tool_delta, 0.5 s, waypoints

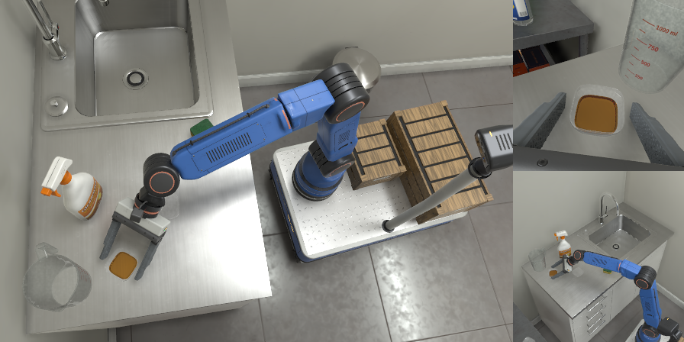R -247 1100 137, -38 60 -70, -88 0 48, 95. Camera 2037, 9 93 35, 100 -9 0

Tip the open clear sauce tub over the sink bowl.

R500500500500500500491
